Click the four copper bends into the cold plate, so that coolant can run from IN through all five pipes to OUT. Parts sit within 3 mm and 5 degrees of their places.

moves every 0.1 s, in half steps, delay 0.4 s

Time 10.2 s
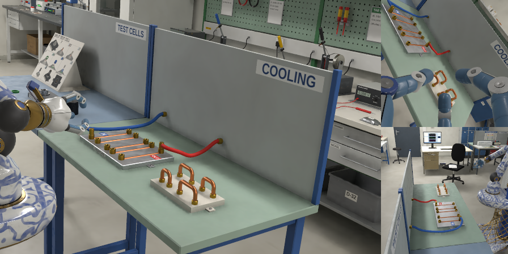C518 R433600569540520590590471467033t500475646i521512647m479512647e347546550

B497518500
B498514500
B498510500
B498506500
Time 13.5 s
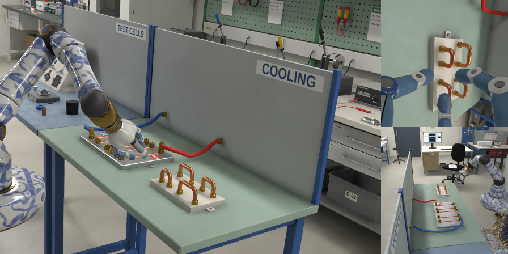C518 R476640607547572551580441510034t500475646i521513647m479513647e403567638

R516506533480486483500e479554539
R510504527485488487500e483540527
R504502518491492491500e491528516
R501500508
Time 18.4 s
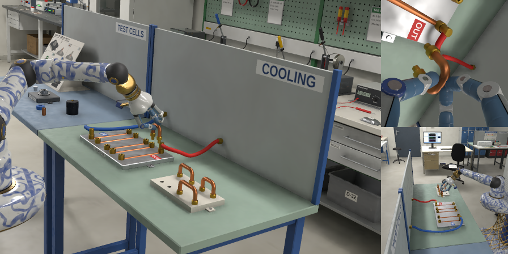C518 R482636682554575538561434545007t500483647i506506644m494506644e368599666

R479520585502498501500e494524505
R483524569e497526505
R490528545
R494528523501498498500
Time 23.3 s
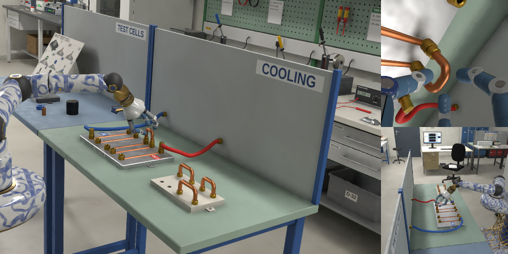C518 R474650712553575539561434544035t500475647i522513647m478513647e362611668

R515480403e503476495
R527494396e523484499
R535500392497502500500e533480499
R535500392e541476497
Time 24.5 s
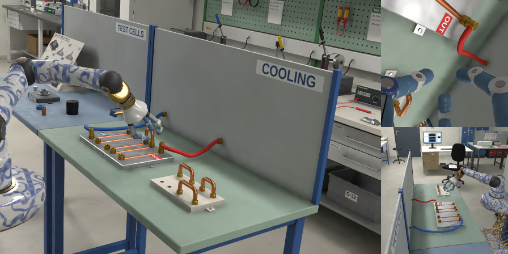C518 R482640656553575539561434544035t500475647i522513647m478513647e374595665

R533502391e587482464
R534502394e587484456
R532500393e586486451
R532502393e585490445
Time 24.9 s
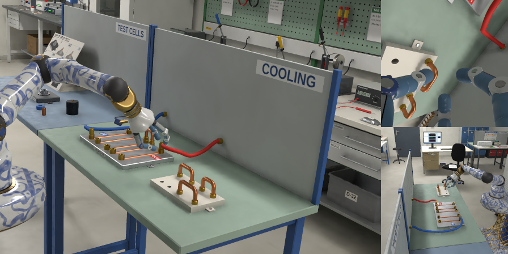C518 R489641633553575539561434544035t500475647i522513647m478513647e391591659

R534502397e582494440
R533504401e576498438
R537516421497502500500e565508446
R538526446e552516458
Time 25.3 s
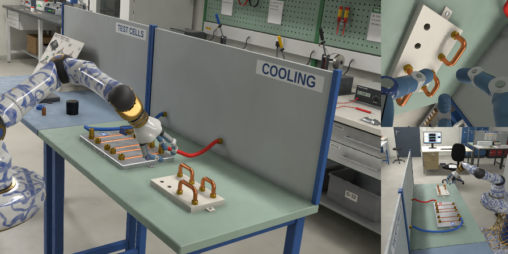C518 R495641611553576539562434544035t500475647i522513647m478513647e410588649

R533530474
R523526495
R510516503500500500500
R503506502
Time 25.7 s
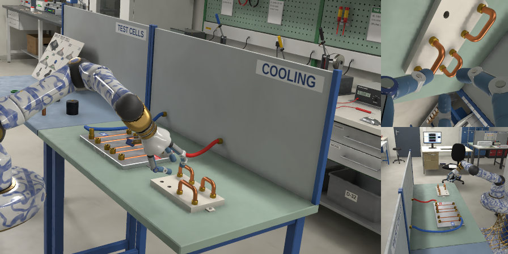C518 R503644594553576538562435544035t500475647i522513647m478513647e424589637

hold
hold
hold
hold
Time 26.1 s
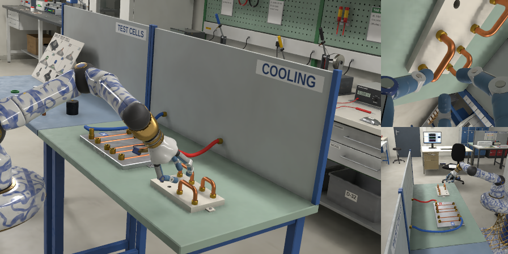C518 R506648593552576538562435544035t500475647i522513647m478513647e427591636

R509512509
R517524517
R521530519500502500500
R520530517t500503500i497498500m503498500
R520528514t500505500i495497500m505497500e505524506
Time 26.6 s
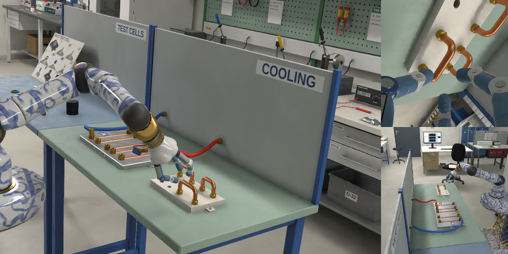C518 R507649594553576538562435544035t500475647i522513647m478513647e427592636

R516522512t500505500i495497500
R510514507t500505500i494497500m505497500
R505506503t500505500i494497500m505497500
R502502501t500505500i494497499m505497500
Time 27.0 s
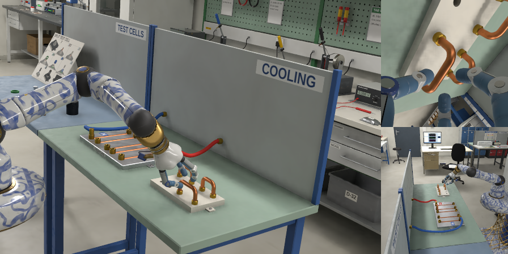C518 R511655597553576537563435544029t500478647i520512647m480511647e428596637

Rt500501500i494496499m505497500
Rt500499499i494496499m505496499
Rt500499499m506496499
Ri495496499m506496499
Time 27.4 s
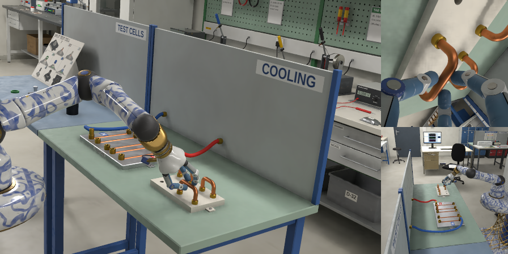C518 R513657598553576537562435544018t500483647i514509647m485509647e428597637

Ri495496500
Rt500501500i495496499m505496499
Ri498497498m502497498
R500502500t500506498i493494495m508494495
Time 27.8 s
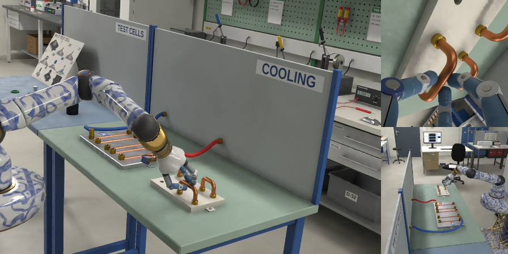C518 R513657598553576537562435544012t500481647i509507647m490507647e428597637

Rt500512495i487491491m513491491
Rt500514493i484489488m516489488
Rm515489489
Rt500514494m515489489
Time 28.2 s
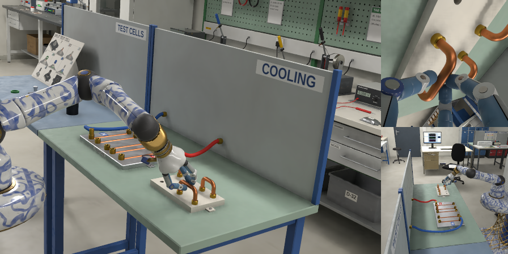C518 R513657598553576537562435544008t500481647i507506647m493506647e428597637

hold
R500498500
R500486500
R500470500
R499454502i485490490m515490490
R495444507e485476504
R485436521e471472516
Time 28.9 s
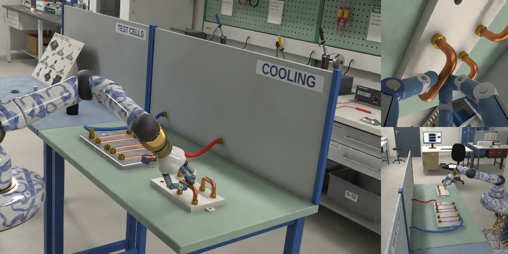C518 R513656598553576537563435544006t500482647i505505646m494505646e428596637

R471432538e456468528
R453440560e434470544
R441458576e419478555
R434478586e410490561
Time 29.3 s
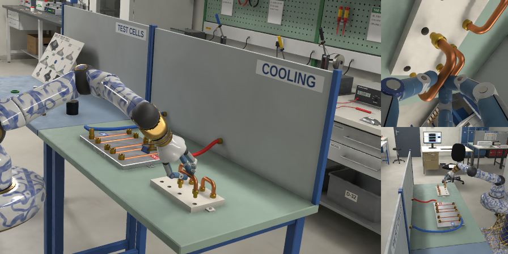C518 R511645600553576537563435544006t500481647i505505646m494505646e424591638

R433492587e407500559
R430498588e402506555
R430500588e399510549
R429500590e396516544
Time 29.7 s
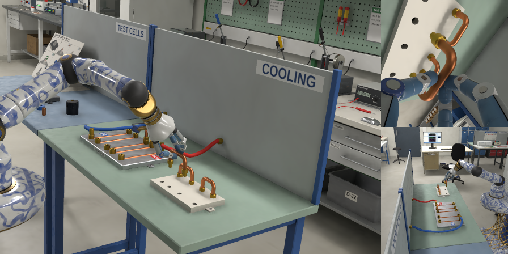C518 R500636615553576537562435543006t500481647i505505646m494505646e408587649

R432500589
R432500589
R431498586e395524521
R431500586e398532516
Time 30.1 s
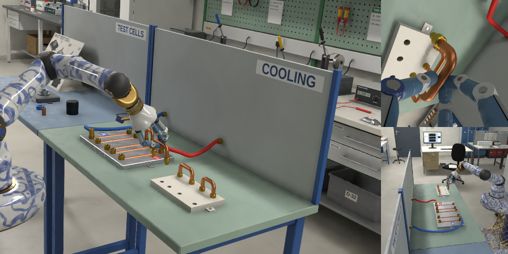C518 R485636633553576537563435543006t500481647i505505646m494505646e387589660

R432500589e399530507
R431500586e402530499
R431500586499498502500e409530494
R432500589e411534491
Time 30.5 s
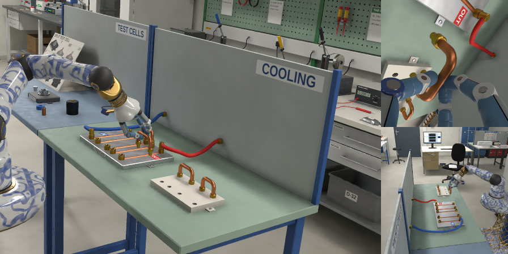C518 R471636652553576537563435543006t500481647i505505646m494505646e364594664

R431500586
R431500586
R431502586e437532482
R433508587e444534482
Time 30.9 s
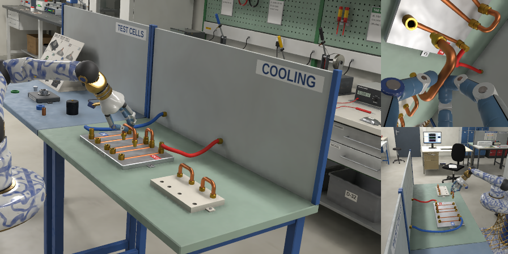C518 R457636671553577536563436544006t500481647i505505646m494505646e345601664

R435514581e451534483
R443522570e462532485
R456528555e471534489
R473532535e485526494
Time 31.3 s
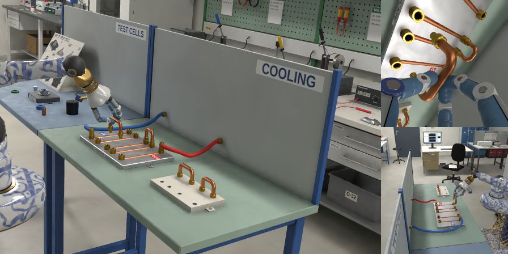C518 R443637689553577536563436544006t500481647i505505646m494505646e330608660

R486530517
R495518507
hold
hold
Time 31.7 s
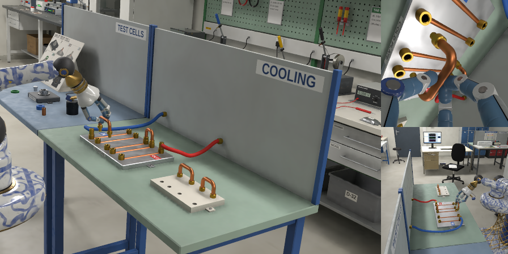C518 R433642701553577536563436544006t500481647i505505646m494505646e324615657

hold
R500506500498500503500
R500514500497500505500
R502518501497500505500
R502518501498500503500
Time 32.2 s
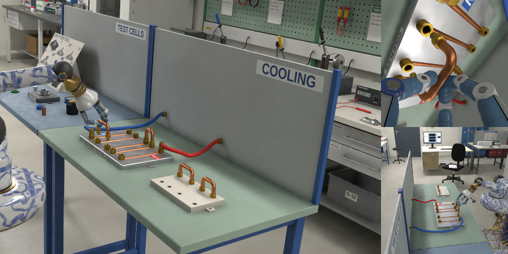C518 R432645702552577537563436544006t500481647i505505646m494505646e323616657

R501520498
R501520498
hold
R500508500499500502500
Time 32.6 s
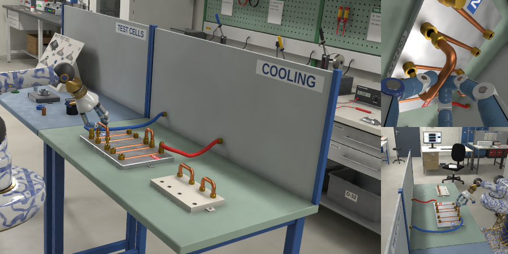C518 R432648702550579535565439546006t500481647i505505646m494505646e324616658

hold
hold
R500506500t500517491i482487486m519487486
R500512500t500526484i471481473m529481473
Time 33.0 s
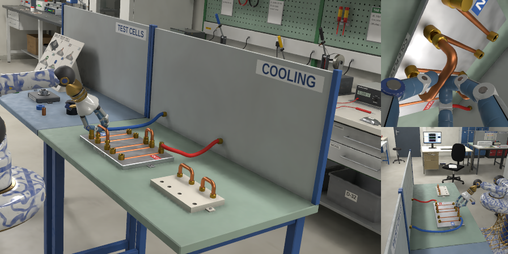C518 R432650702550579535565439546006t500482647i505505646m494505646e324616658

R500520500t500531479i467478465m534479465
R500524500t500530480i466478465m534478465e502516501
R500524500e502516501
R503522500e503512502
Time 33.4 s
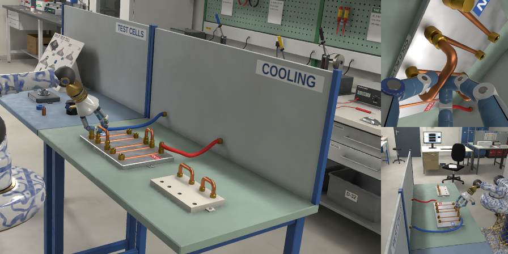C518 R432651702550579535565439546005t500483646i505506646m495505646e324617658

R502508501e503506502
R502500501e502496501
R502498501i467477465e500492500
R500496500e500496500
